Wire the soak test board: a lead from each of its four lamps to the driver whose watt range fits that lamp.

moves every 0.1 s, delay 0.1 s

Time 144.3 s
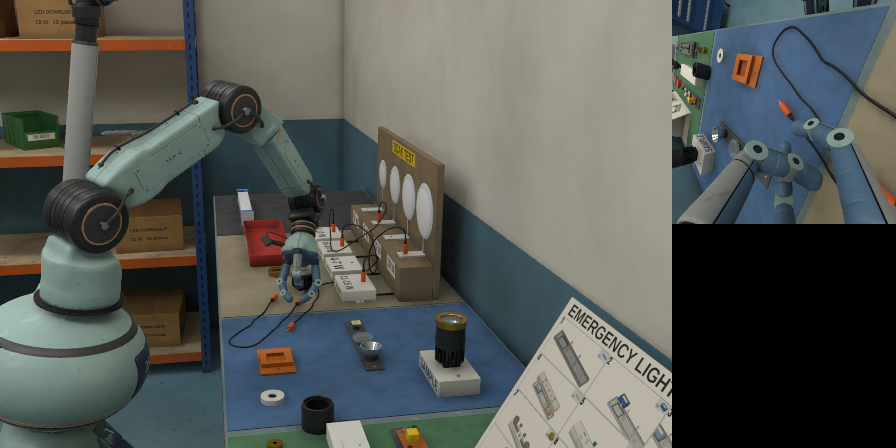C516 R479654638491571430509571570026t500528602i515509646m485509647e447546635

R499517481500506500500
R499518485500504500500
R499517491
R499513496
R500508499
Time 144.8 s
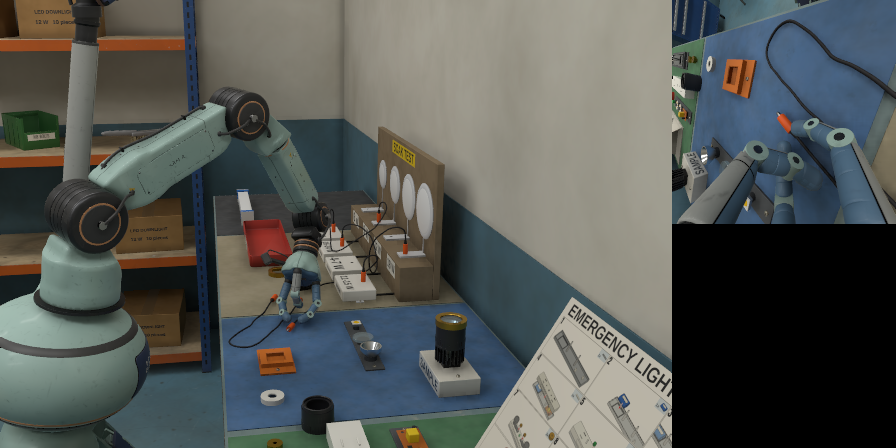C516 R478663630487571431513571569026t500528602i515509646m485509647e451550634

R500504500
Ri499502501m500502501
Ri499505502m500505502
Ri498507503m500507502
Ri489500501m511499500
Ri482497494m518496493
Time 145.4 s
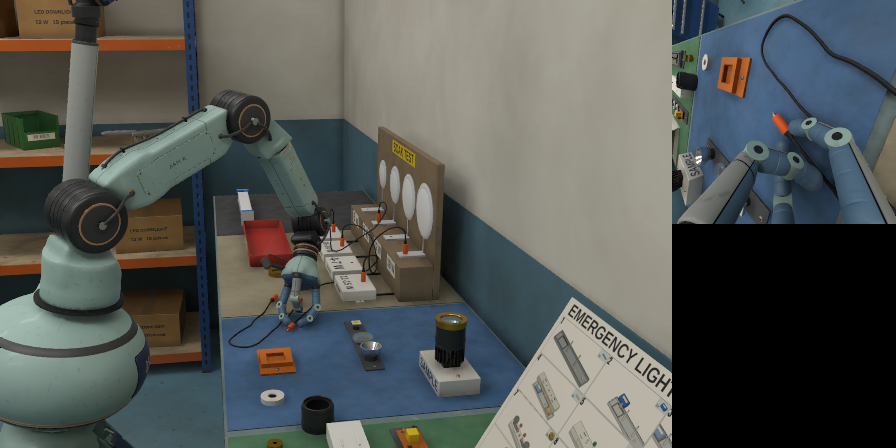C516 R478664630487571431513571570024t500528602i514506647m485507646e451550634

Ri485497494m516496494
Ri491501496m510500496
Ri492503497
R500500500m509501497
Ri492503498m508501497
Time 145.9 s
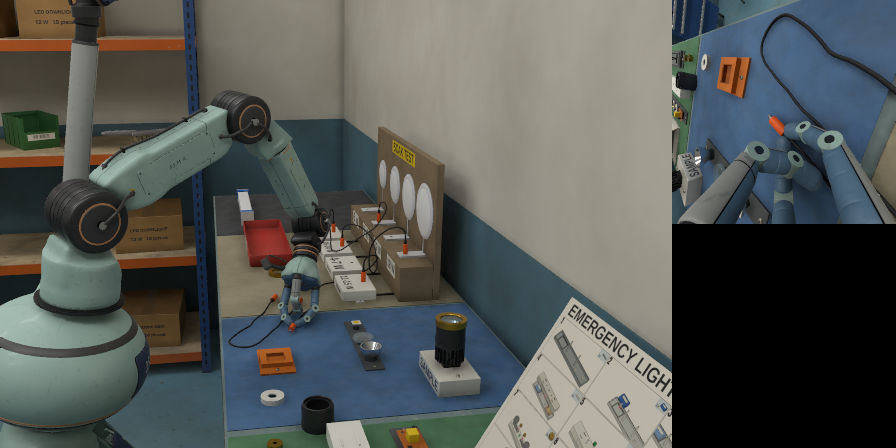C516 R478665630487571431513571570016t500528602i509504646m492504646e451551634

hold
hold
Ri493503498
hold
hold
R501486503
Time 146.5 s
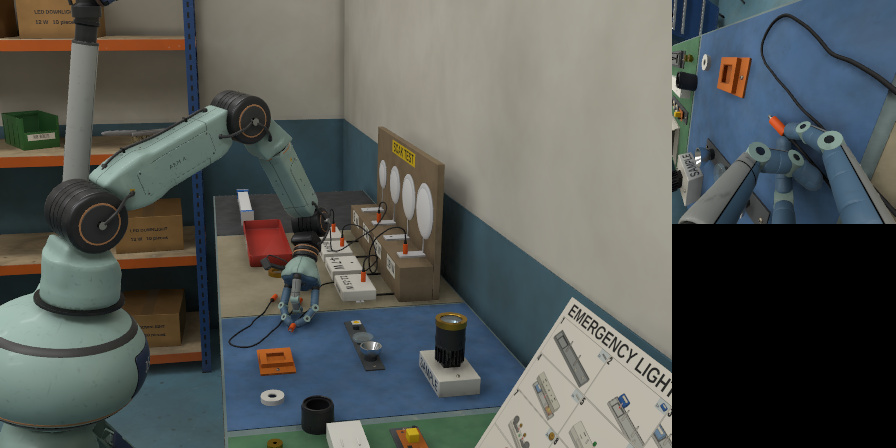C516 R478665630487571431513571569016t500528602i509504646m491505646e451551634

R504470508501501500500
R510455518505504499500
R516447525510507498500i490499496
R519440521514509496500i488498495
R519435513517512495500i486497495
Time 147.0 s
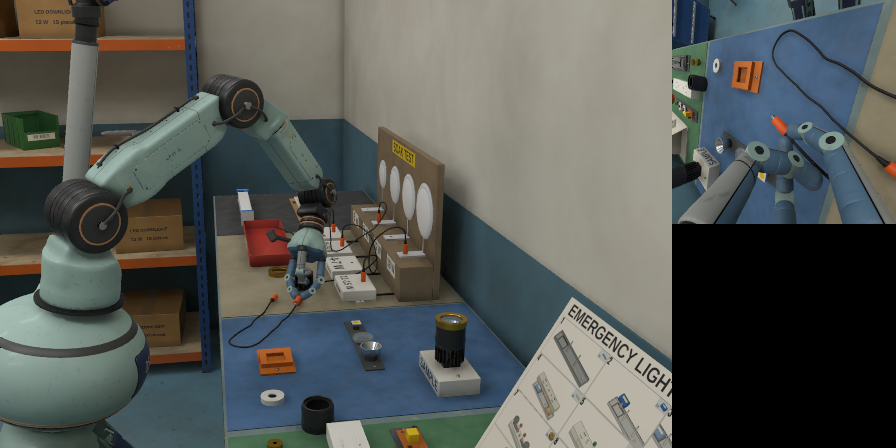C516 R483644639484578440520562576017t500528602i509507647m492506646e446536627

R519434507520514493500i486497494
R521434507521515491500
R523441517522516489500t500500499i488498495m510499496
R527452531523517487500
R530469544523518485500
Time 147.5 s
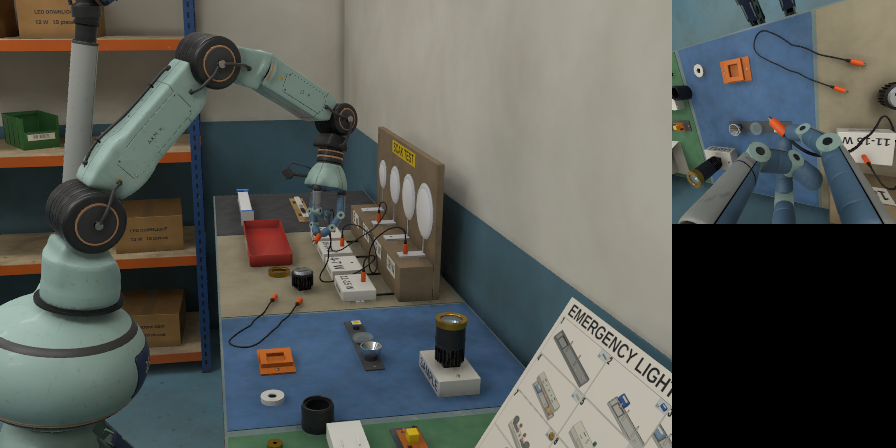C516 R495610648488597479550524583016t500528602i507506648m490506647e438518611

R530486554522518484500
R528500559521518482500
R526509561520518480500
R524514561518517479500
R524515561516516479500
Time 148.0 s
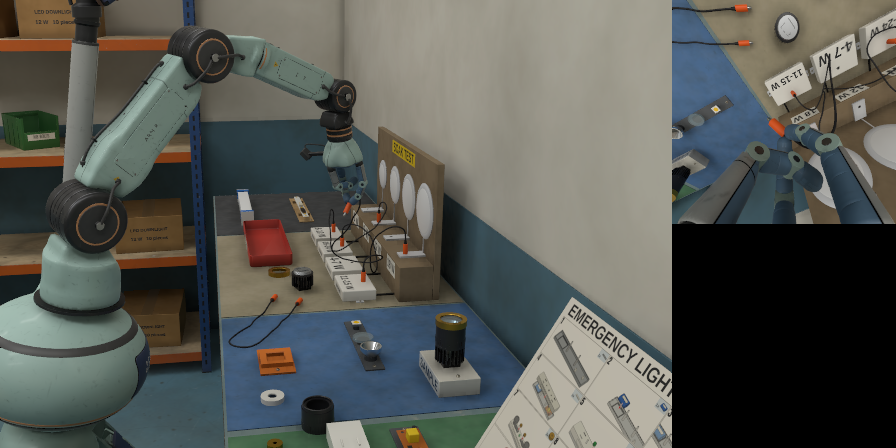C516 R511607679520597517575474561016t500528601i507506648m490506647e437519615

R522515556514514481500
R519515551511512483500
R519517549509511484500
R520521548508510485500
R524528547507509486500
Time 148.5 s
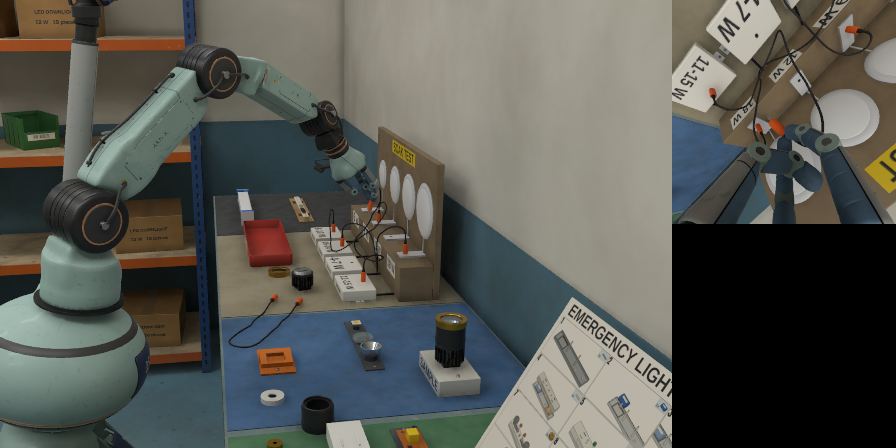C516 R524614708554580526573440533016t500528601i507506648m490506647e439532631

R526535546505508487500
R523536534503505491500
R518532520502502495500
R510519508501500497500
R503509502
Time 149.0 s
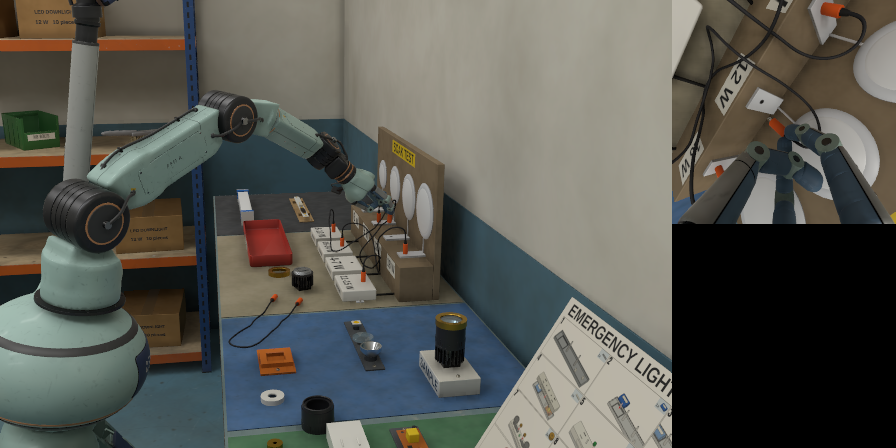C516 R536629725568569525566428522016t500528601i507506648m490506647e444555644

hold
hold
hold
hold
R498506502
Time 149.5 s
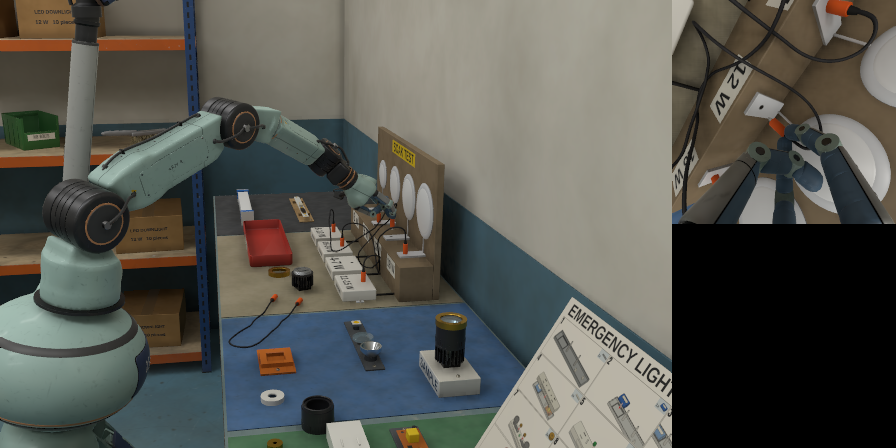C516 R536630725569568526565427522016t500528601i507506648m490506647e444555644

R498511503
R499510502
R500508501
R500505500
R500504499
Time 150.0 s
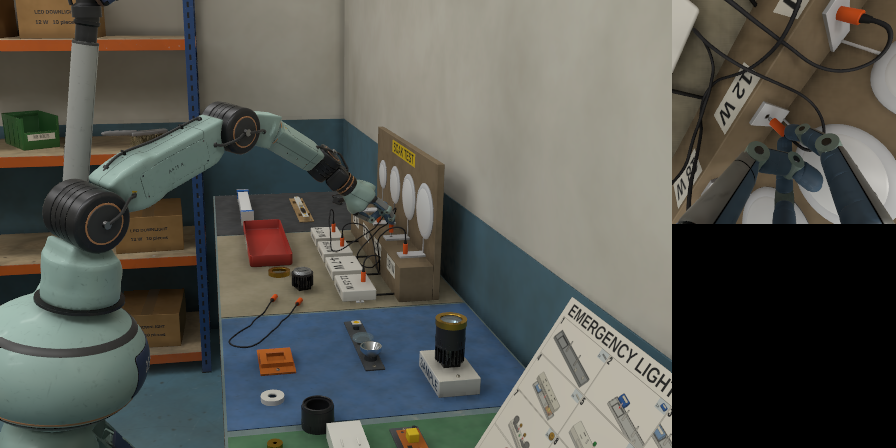C516 R536635726569568526565427522016t500528601i507506648m490506647e444558646

R500504498499499502500
R500504497497499503500
hold
hold
R500502500
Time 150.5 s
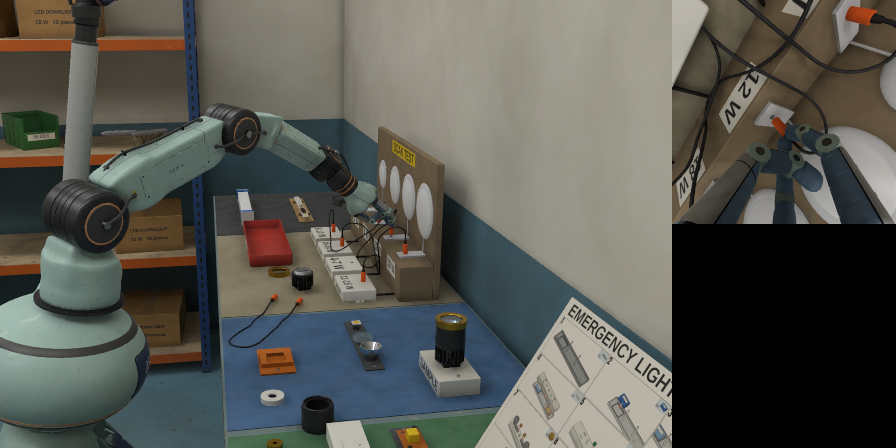C516 R536636725567570524566429524017t500528601i506506648m490507647e445559645

hold
R500503500
R500505500
R499507500
R498509500
R498510500
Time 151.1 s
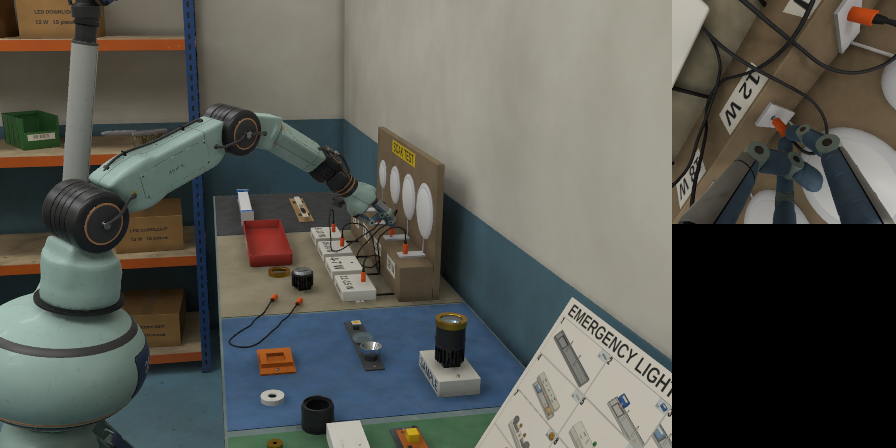C516 R535637725567570525566429524018t500528601i506508648m490508647e445559646

R499510499t500500501
R499512499t500500499i489494494m511495495
R499513500
R499513500i489492494
R499511499m511493494
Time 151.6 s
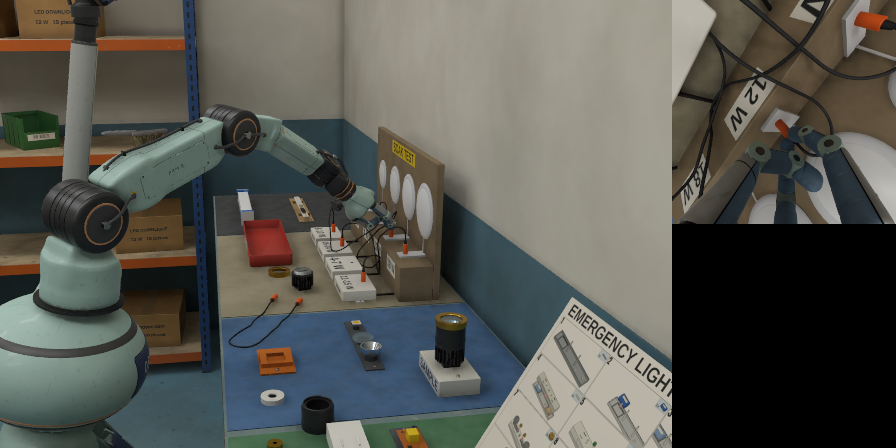C516 R535639725567570525565428524021t500528601i506511648m490511648e445560646

Rt500500501
hold
hold
R501504500
R502499500
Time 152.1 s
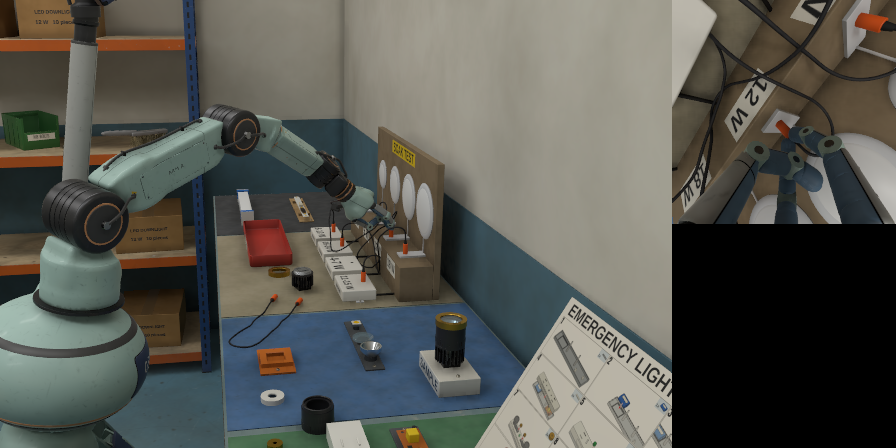C516 R535638725567570525565428524021t500528602i506511648m490511648e445560646

R502497500
R502497499t500500501
R501498499t500500499i489497495m510497496
Rm508499496
Rt500500499i489499495m508500497
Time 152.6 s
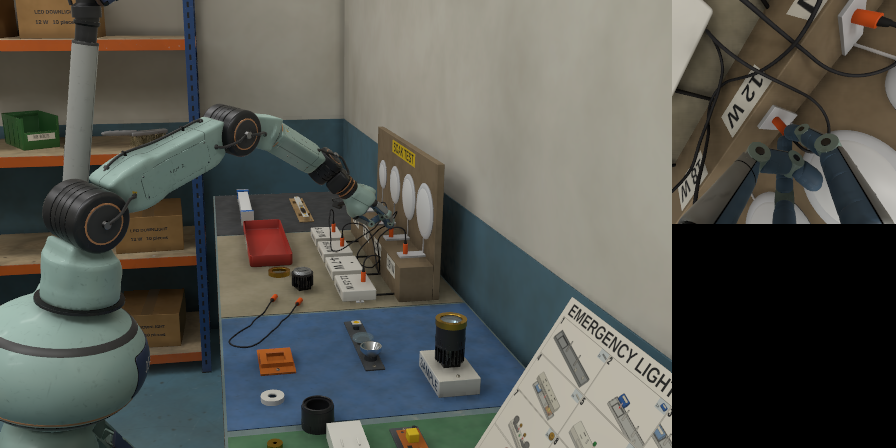C516 R535637725567571524566429524015t500528601i506505648m492506647e445559646

hold
Rt500500501i506504500m492504500
Rt500500502i509505500m491505499
Rm491505499
Ri510505500m494504500
Ri504501500m499500501
Ri501499499
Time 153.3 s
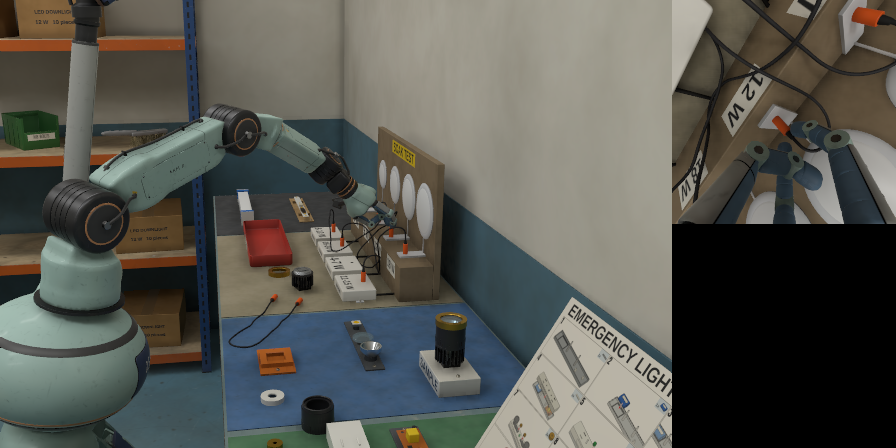C516 R535637725567571524566429524029t500528603i516511648m483511646e445559646

Rt500500499m502498501
Rt500500498i498498499
hold
hold
R493486498t500500501
R484473494500501501500
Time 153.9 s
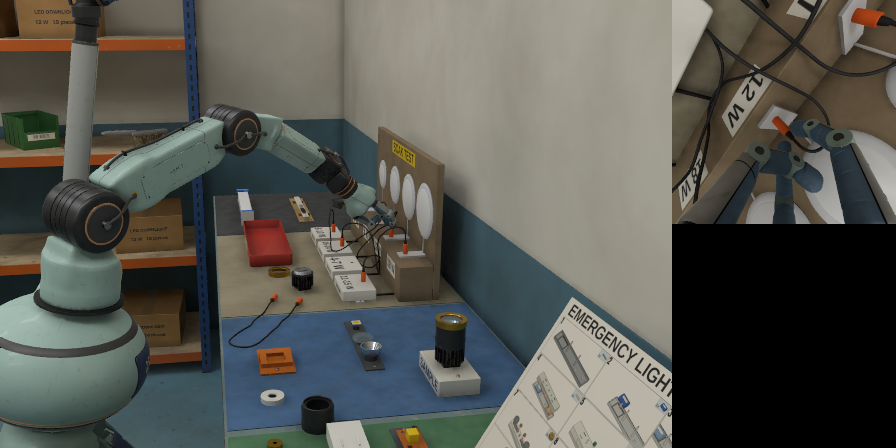C516 R534635725567571524566429524026t500528601i515509647m485509647e444557645

R471464487499506505500
R462464480497513511500
R460474469496521517500
R464491458497527521500
R469500456499529524500
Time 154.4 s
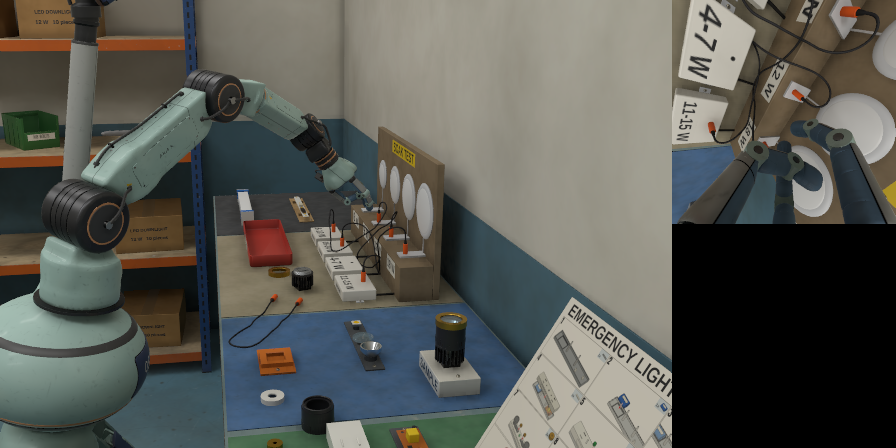C516 R516621710553584504584446504026t500528602i515509647m485509647e437538639

R474502458501529524500
R476503459504530524500
R479503460506530523500
R480503461509529523500
R480504461511529522500
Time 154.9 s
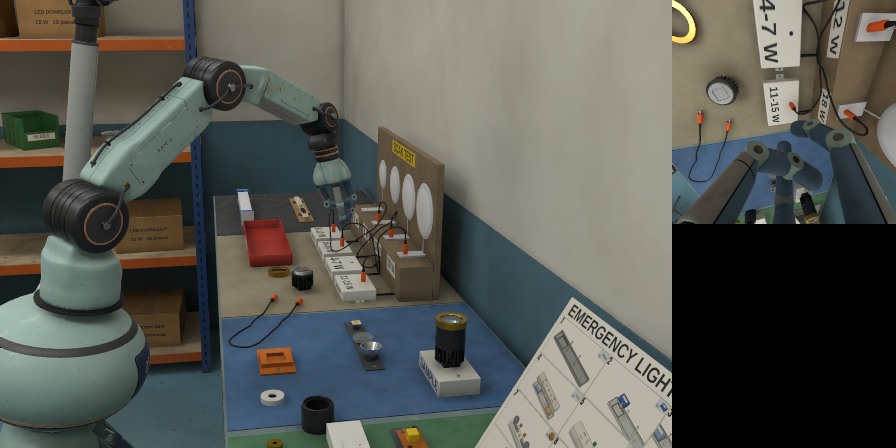C516 R502623688512599495587487453026t500528602i515509647m485509647e440531629

R481504461513529519500
R480504461515529518500
R479505460518529516500
R479505460519529514500
R478507459519528512500
